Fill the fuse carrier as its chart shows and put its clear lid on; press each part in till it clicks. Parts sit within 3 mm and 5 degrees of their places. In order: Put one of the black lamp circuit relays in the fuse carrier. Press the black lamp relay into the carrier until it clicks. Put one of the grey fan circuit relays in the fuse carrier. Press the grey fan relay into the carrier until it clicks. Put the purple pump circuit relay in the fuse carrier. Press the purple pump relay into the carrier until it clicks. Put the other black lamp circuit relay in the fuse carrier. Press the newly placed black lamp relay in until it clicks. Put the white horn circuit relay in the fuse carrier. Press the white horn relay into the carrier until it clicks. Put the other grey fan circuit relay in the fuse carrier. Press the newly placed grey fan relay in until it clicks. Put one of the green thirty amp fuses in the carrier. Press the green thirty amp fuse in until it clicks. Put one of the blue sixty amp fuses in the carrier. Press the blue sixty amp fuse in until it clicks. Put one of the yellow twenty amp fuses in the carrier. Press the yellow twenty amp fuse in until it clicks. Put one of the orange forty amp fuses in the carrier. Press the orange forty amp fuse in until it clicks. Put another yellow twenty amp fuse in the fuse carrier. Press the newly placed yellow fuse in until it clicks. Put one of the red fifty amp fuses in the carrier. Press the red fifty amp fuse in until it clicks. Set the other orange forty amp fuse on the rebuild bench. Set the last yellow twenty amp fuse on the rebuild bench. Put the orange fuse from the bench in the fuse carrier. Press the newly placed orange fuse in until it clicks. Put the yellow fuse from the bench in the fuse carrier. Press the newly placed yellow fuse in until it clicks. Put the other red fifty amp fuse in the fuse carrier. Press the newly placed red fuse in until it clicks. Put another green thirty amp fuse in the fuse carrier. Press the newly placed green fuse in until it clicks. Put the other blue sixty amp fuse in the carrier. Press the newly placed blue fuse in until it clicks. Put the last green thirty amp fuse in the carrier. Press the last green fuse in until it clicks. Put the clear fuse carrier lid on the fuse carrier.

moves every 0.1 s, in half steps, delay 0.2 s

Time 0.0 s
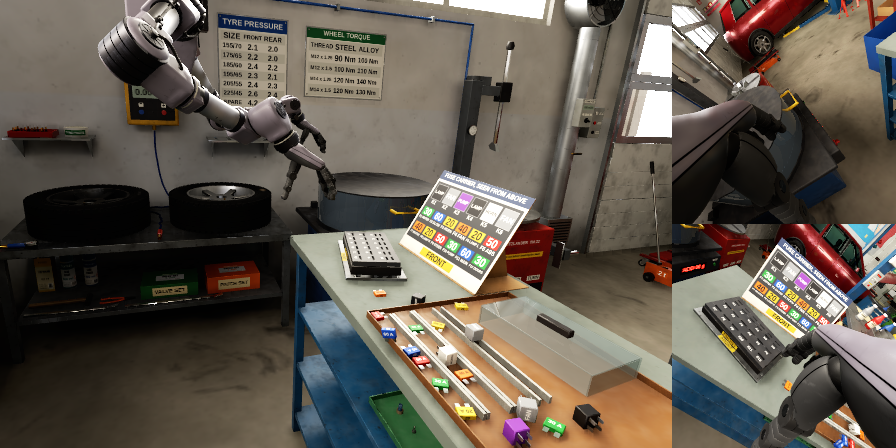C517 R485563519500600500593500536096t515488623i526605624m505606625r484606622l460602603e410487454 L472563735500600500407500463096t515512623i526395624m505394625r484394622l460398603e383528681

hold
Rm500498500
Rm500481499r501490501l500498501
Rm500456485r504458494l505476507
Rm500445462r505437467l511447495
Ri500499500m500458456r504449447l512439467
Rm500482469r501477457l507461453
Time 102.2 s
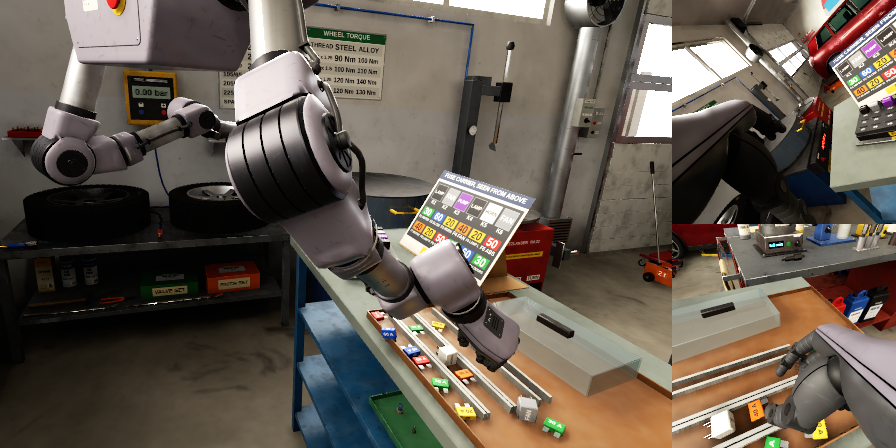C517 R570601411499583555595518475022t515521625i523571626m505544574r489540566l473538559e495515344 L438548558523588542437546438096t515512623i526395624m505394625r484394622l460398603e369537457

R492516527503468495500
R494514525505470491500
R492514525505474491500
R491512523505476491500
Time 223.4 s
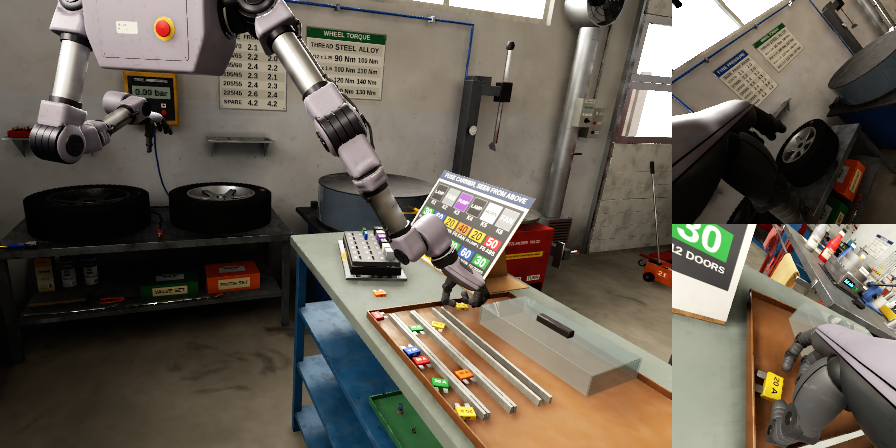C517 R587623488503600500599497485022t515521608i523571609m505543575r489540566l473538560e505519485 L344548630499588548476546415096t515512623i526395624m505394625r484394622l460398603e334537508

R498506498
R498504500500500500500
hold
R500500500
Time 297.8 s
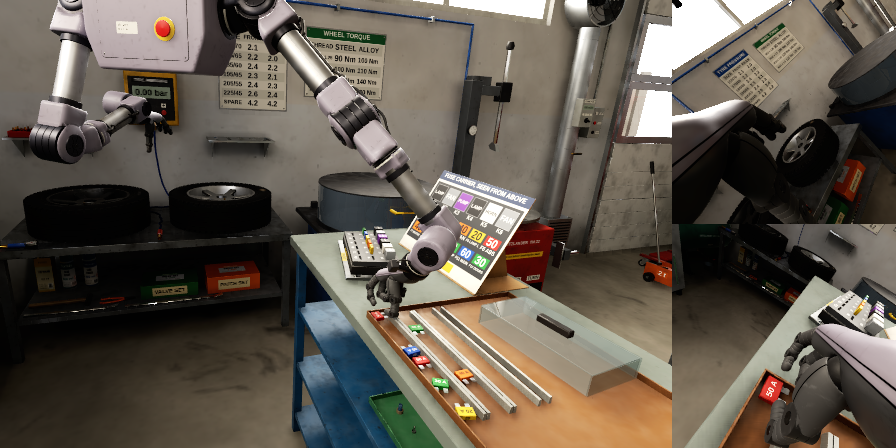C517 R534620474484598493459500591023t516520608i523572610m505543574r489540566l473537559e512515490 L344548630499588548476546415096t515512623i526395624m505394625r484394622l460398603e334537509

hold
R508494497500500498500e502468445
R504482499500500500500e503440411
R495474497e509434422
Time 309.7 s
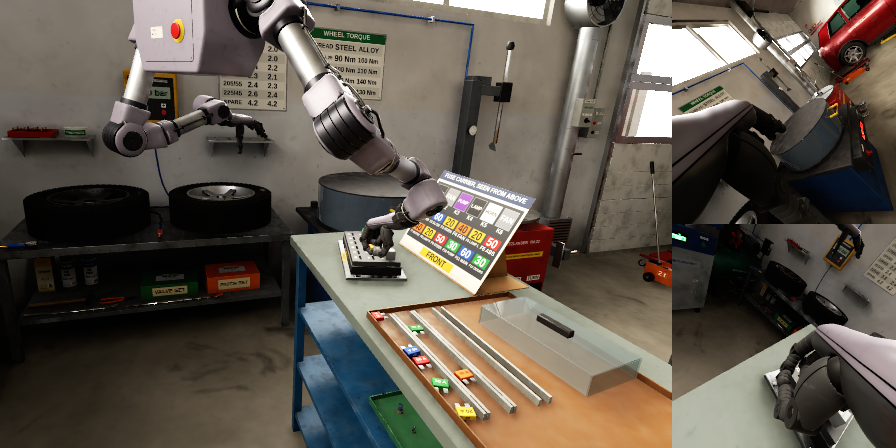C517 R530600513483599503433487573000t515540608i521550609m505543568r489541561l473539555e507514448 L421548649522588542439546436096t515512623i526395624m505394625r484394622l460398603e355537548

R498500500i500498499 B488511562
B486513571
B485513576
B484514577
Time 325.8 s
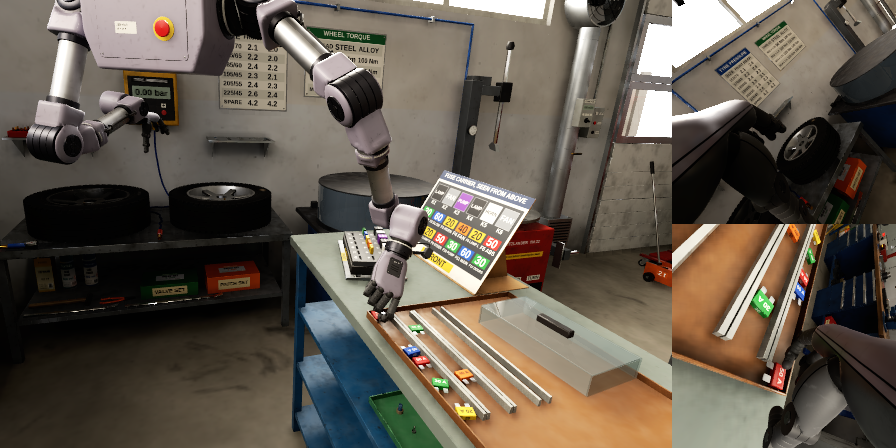C517 R531620475457588521500523403030t515515610i523575610m505543574r489540566l473538559e510501471 L342548628499588548477546414096t515512623i526395624m505394625r484394622l460398603e333537507

R511498480i500497499
R509500480
R507500481
R504490487i500499500
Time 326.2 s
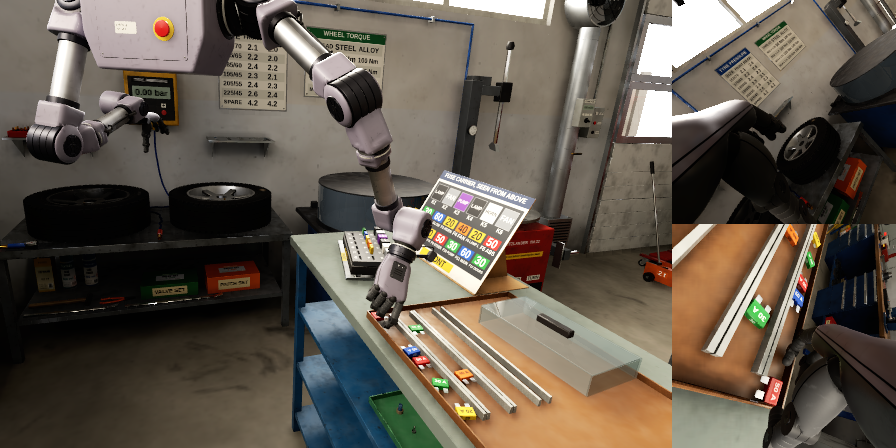C517 R532620470456587521500523403033t515515610i524581612m505543574r489540566l473538559e510501470 L341548628499588548477546414096t515512623i526395624m505394625r484394622l460398603e333537507

R503478495
R502456500
R500444500
R500456498
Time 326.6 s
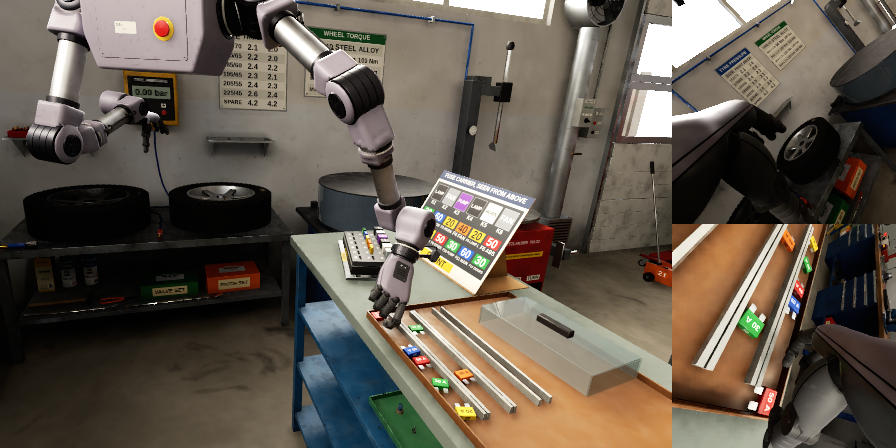C517 R533618468456588521500523403032t515515610i524579611m505543574r489540566l473538559e511499470 L341548629499588548477546414096t515512623i526395624m505394625r484394622l460398603e333537507

R498482500
hold
R498500500
R500498500500498500500t500498502i500502502
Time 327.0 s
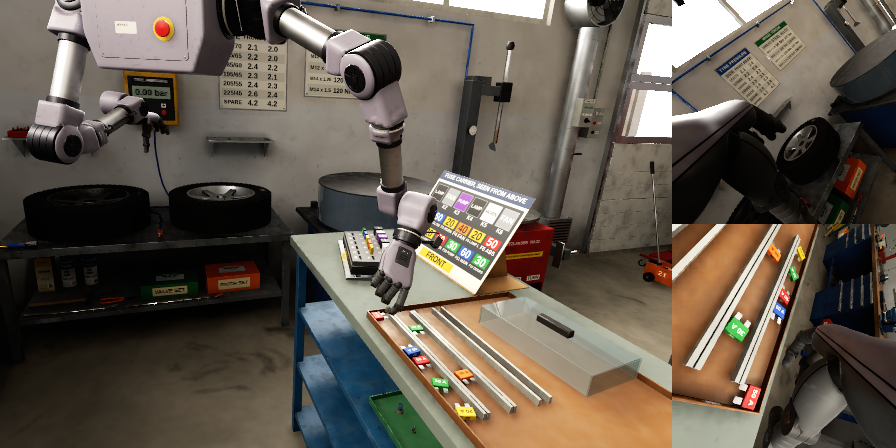C517 R533610468457588521500523403032t515515610i524579611m505543574r489540566l473538559e518488469 L342548628499588548477546414096t515512623i526395624m505394625r484394622l460398603e333537507

R495494509497494492500t500494507i500505506
R491490520494488487500t500491511i500506510
R486488526491486483500t500491512i501508512
R486490528491484483500t500490508i501510508
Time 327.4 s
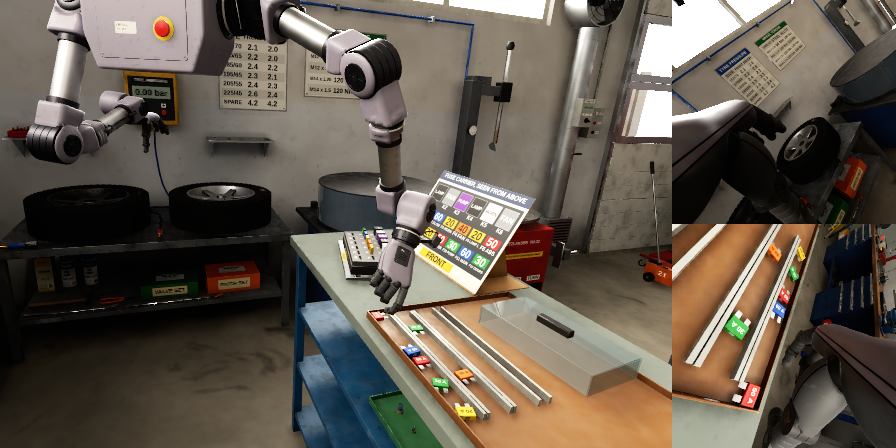C517 R533610468458588520502523403035t515512612i524581614m505543574r489540566l473538559e518487469 L341548628499588548477546414096t515512623i526395624m505394625r484394622l460398603e333537507

R486494526493484481500t500492504i501509504
R486498526493484483500t500495501
R486502526493486483500t500496500i500502500
R488506528493486483500
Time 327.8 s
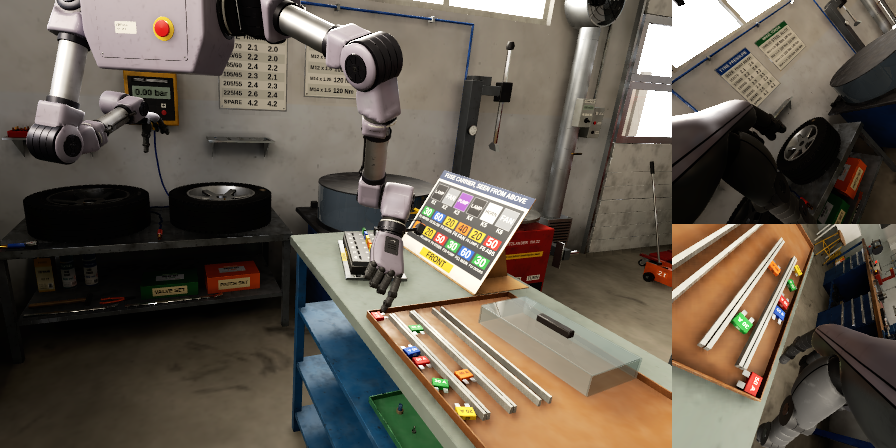C517 R530608474467594510515516402054t515500624i525594626m505543574r489540566l473538559e517484467 L341548629499588548477546414096t515512623i526395624m505394625r484394622l460398603e333537507

R486510526493484481500
R486512526493484481500
R485516524491484481500
R487518524493486483500
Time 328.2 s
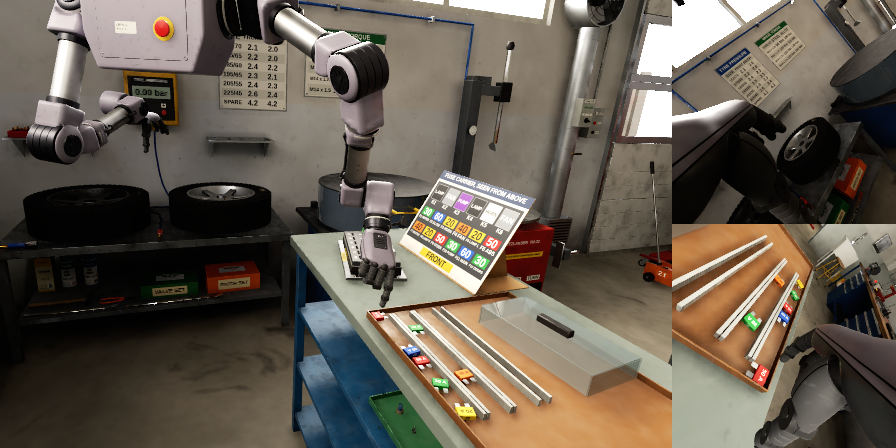C517 R528609479478598503527508404059t515496625i525596626m505543574r489540566l473538559e510491462 L342548629499588548477546414096t515512623i526395624m505394625r484394622l460398603e333537507

R488526516496492488500
R495534505
R500534500
R500528500
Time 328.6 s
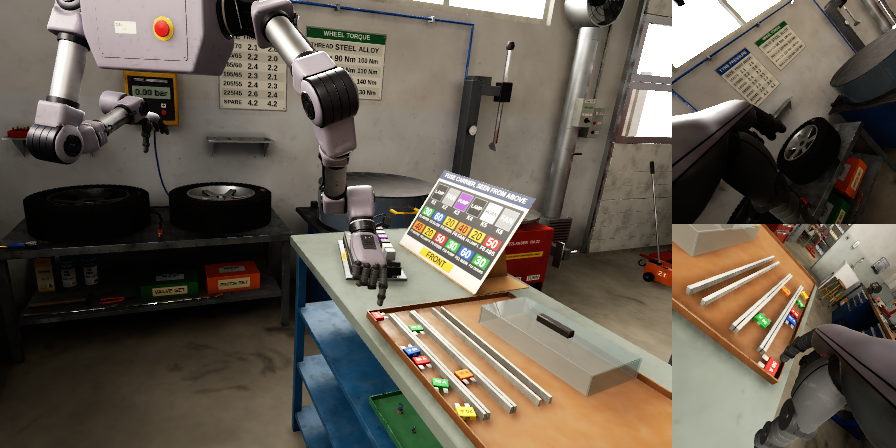C517 R526613483489599497536501407059t515496624i525596626m505543574r489540566l473538559e498503460 L341548629499588548477546414096t515512623i526395624m505394625r484394622l460398603e333537507

R500518500
R500512500
R498506498
R493506497500500500500
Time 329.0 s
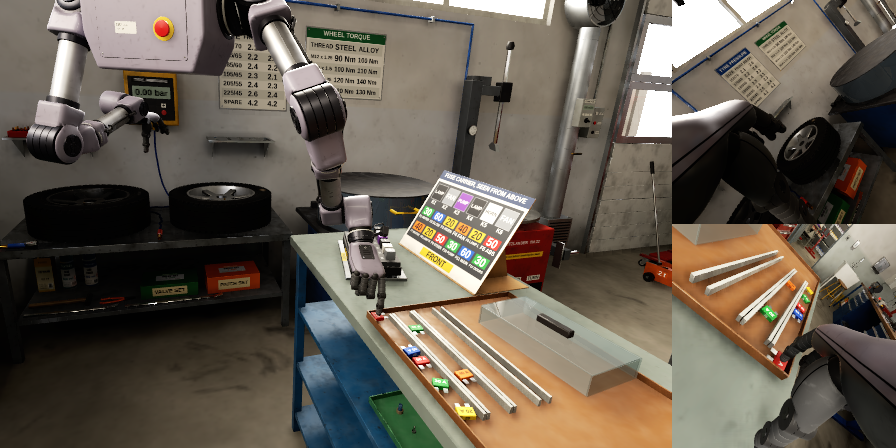C517 R526618483490599496536500407059t515496624i525596626m505543574r489540566l473538559e493509462 L341548629499588548477546414096t515512623i526395624m505394625r484394622l460398603e333537507

R492506497
R489506496
hold
Ri500499500
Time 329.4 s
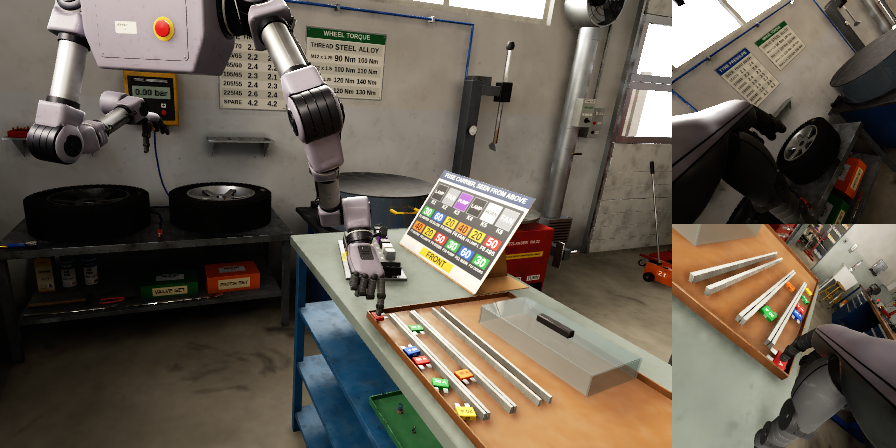C517 R526618483491599495537499407060t515496624i525597626m505543574r489540566l473538559e492510462 L342548629499588548477546414096t515512623i526395624m505394625r484394622l460398603e333537507

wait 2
Ri500498500
hold
Ri500497501
R498498500
R500490502
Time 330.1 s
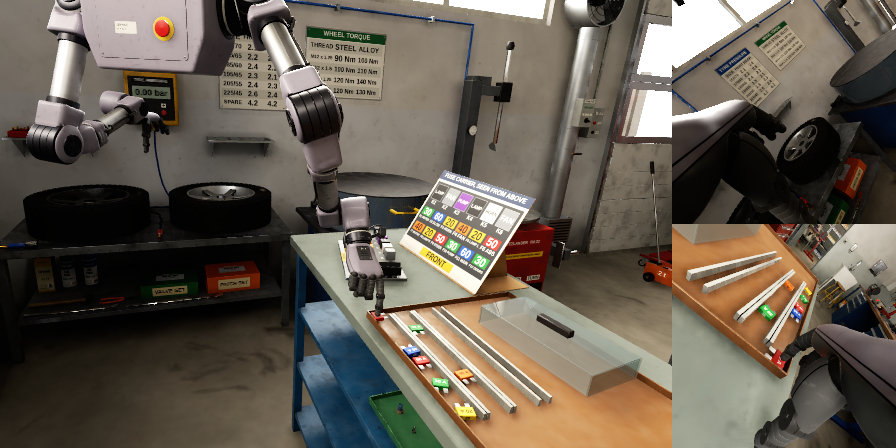C517 R525619482491599495537499407060t515496624i525598625m505543574r489540566l473538559e491510462 L342548629499588548477546414096t515512623i526395624m505394625r484394622l460398603e333537507

R511488504
R523490509i500500499
R526498512i500501500
R522506511
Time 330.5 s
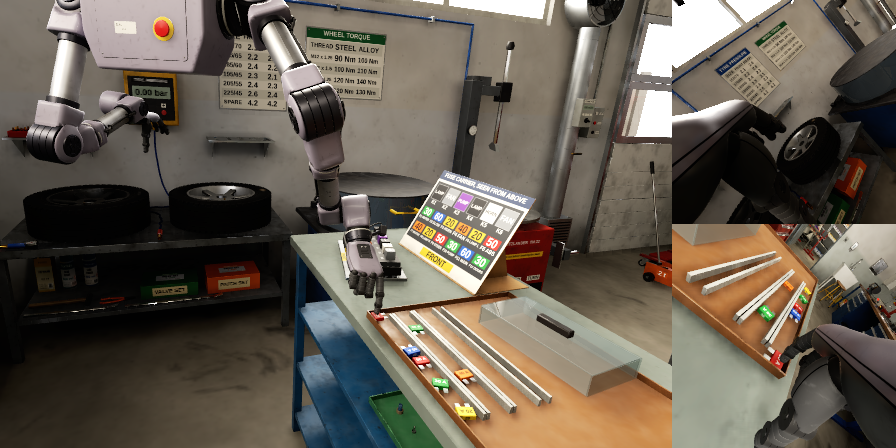C517 R526617483490599496536499407059t515496624i525595626m505543574r489540566l473538559e493508462 L341548628499588548477546414096t515512623i526395624m505394625r484394622l460398603e333537507

R513512506i500501500
R505514503
R500512502
R500510500
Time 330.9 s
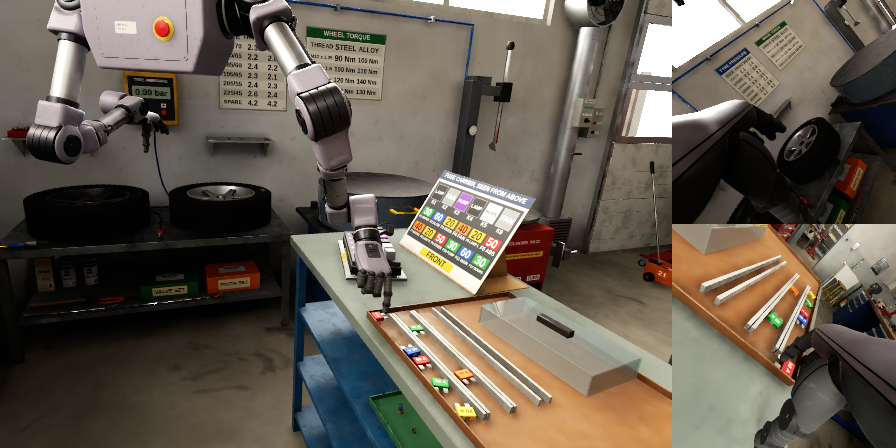C517 R530618485490599496536500407059t515496624i525596626m505543574r489540566l473538559e495509464 L341548629499588548477546414096t515512623i526395624m505394625r484394622l460398603e333537507

R500508500
R498508498
hold
R495504497
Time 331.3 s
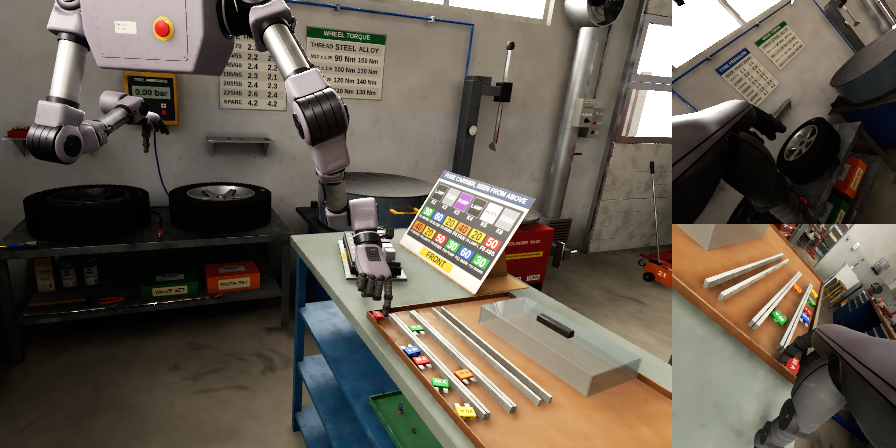C517 R530620485490599496536500407059t515496624i525596626m505543574r489540566l473538559e494512466 L341548629499588548477546414096t515512623i526395624m505394625r484394622l460398603e333537507

R493502497
R491502495i500501500
R493502493
R499502492
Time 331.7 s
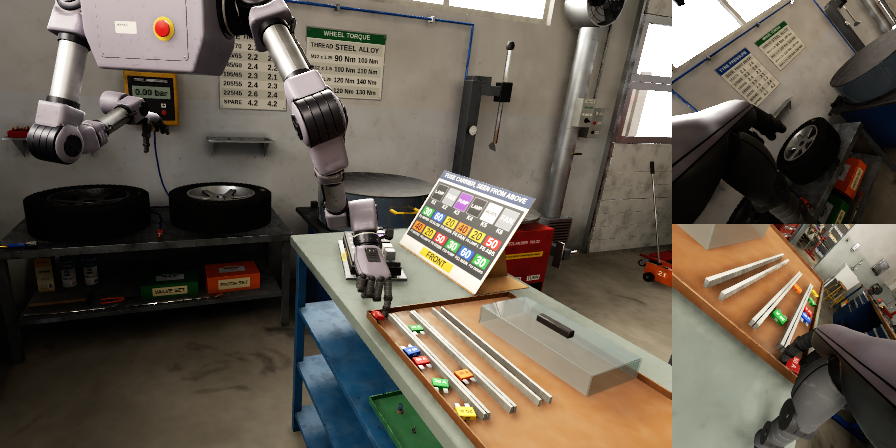C517 R530620485490599496537500407059t515496624i525596626m505543574r489540566l473538559e493512466 L342548629499588548477546414096t515512623i526395624m505394625r484394622l460398603e333537507

R502502488
R504502483
R505504479
R507504477i500505499
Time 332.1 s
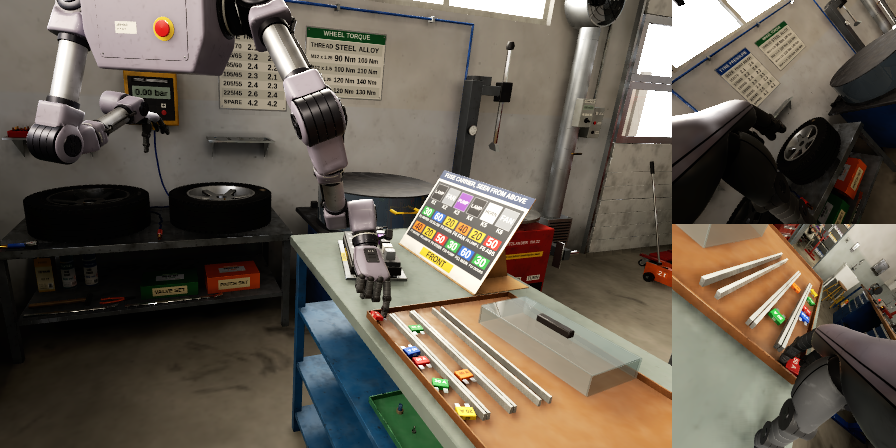C517 R529620484490599496537500407058t515496624i525594626m505543574r489540566l473538559e493511465 L341548629499588548477546414096t515512623i526395624m505394625r484394622l460398603e333537507

R504504483i501508499
R502504488i501511499
Ri501507499
Ri501506499
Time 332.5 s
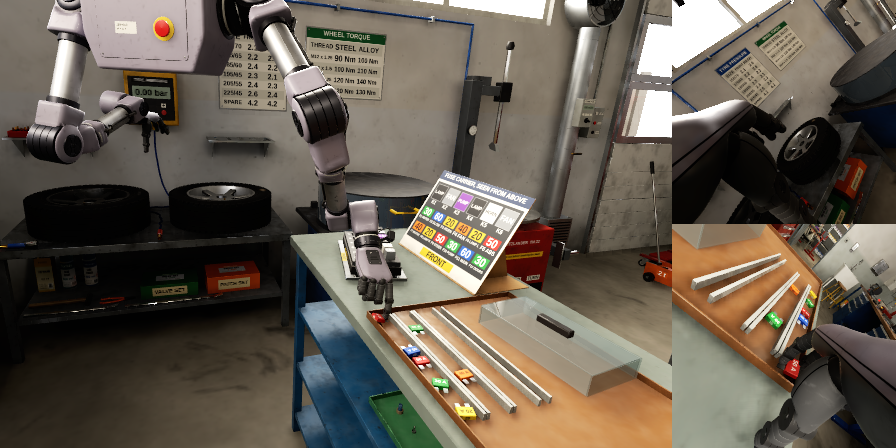C517 R531620480490599495536499407058t515496624i525594626m505543574r489540566l473538559e494510464 L341548629499588548477546414096t515512623i526395624m505394625r484394622l460398603e333537507

R500502498
R501502496
R504502487i500503499
R509502478
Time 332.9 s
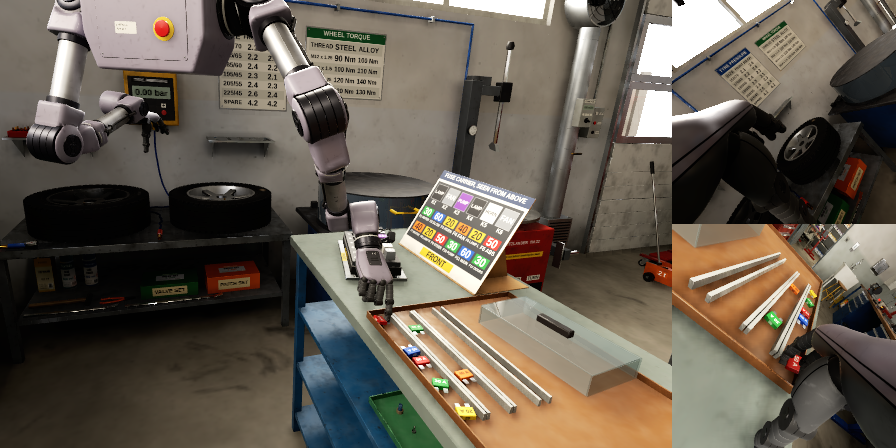C517 R531621480490599496536500407060t515496624i525598626m505543574r489540566l473538559e494510464 L341548629499588548477546414096t515512623i526395624m505394625r484394622l460398603e333537507

R510502470
R510502472
R509500477i500501499
R509500478
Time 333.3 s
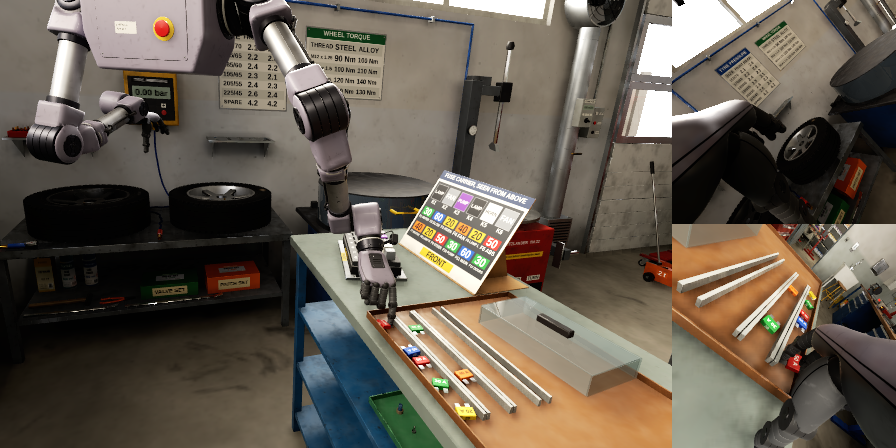C517 R532621476490599496536499407061t515496624i525599625m505543574r489540566l473538559e495509463 L342548628499588548477546414096t515512623i526395624m505394625r484394622l460398603e333537507

R506496483i500501500
R501490494
R500482500i500498501
R500470500i500497501
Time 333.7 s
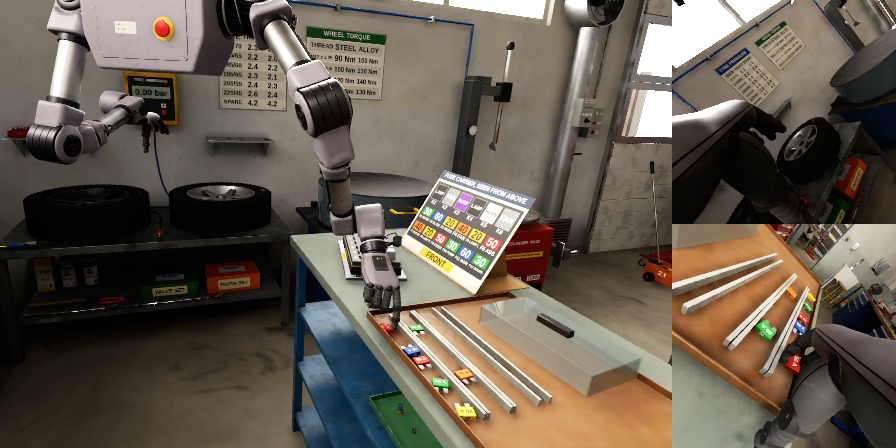C517 R533620472490599496536500407061t515496624i525599625m505543574r489540566l473538559e496507462 L341548628499588548477546414096t515512623i526395624m505394625r484394622l460398603e333537507

R498452502
R496448503
R496466501
R498490500
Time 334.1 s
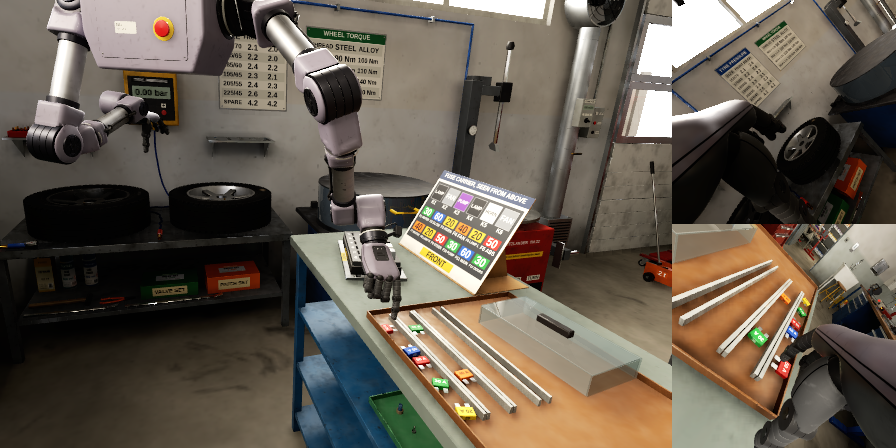C517 R533613473490599496536500407060t515496624i525597626m505543574r489540566l473538559e500500460 L341548629499588548477546414096t515512623i526395624m505394625r484394622l460398603e333537507

hold
hold
R506512473493508507500t500502500i500499500
R512528444488518514500t500505500i499495500
